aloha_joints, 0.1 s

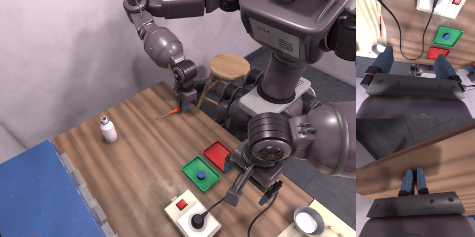R joints 103 65 -89 127 70 -73 99, 559 -134 740, 1 0 -100, 16 99 0, 11. L joints 118 81 -83 104 -84 81 50, 722 276 908, 1 0 -100, 0 -100 0, 94. Torso joints 87. Camera 995 357 1405, -42 -51 -75, -76 64 -2
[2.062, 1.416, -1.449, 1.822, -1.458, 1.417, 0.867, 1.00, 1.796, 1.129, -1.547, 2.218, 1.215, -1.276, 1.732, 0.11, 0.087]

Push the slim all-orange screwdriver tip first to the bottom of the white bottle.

[2.061, 1.417, -1.449, 1.821, -1.458, 1.417, 0.867, 1.00, 1.834, 1.159, -1.534, 2.249, 1.200, -1.283, 1.640, 0.00, 0.087]
